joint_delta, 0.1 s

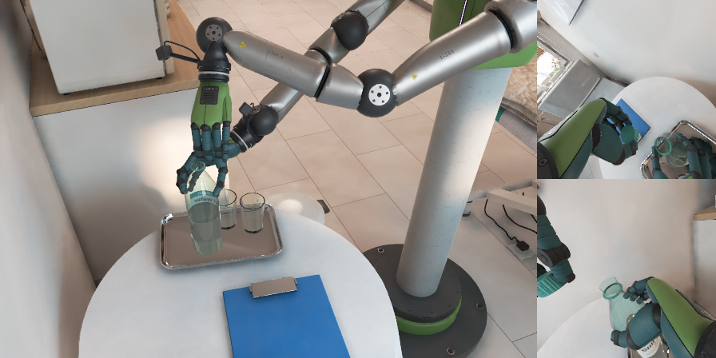R joints 57 -19 -75 18 -17 -10 146, 729 216 193, 29 81 -51, 94 -33 1, 63, tips 16 9 124, 22 84 126, 4 89 125, -12 90 121, -28 83 110. L joints 61 5 -26 54 -11 -110 83, 701 249 324, -1 -2 -100, -22 -98 2, 25, tips 16 -26 124, 21 -66 126, 4 -65 125, -12 -60 122, -28 -88 110. Camera 674 1051 896, -9 -77 -64, -99 13 -1

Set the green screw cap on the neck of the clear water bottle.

R500500500500499500500485t500531495i499484498m500490498r500496500l500500500 L563435501324482562570485t502474492i500517495m501508497r500500500l500499500
